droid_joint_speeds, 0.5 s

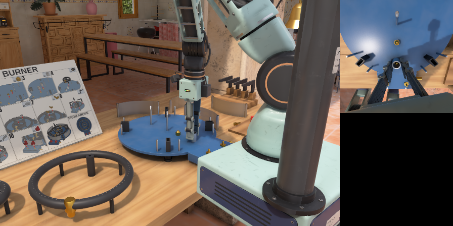R joints -28 37 -51 127 49 38 99, 395 -101 69, 0 0 -100, 39 -92 0, 26. Torso joints 379. Base. Camera -263 520 462, 73 -59 -34, -62 -78 0

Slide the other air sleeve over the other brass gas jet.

[-0.02, -0.01, -0.02, 0.00, -0.02, 0.01, 0.01, 0.72, 0.000, 0.000, 0.000, 0.000]
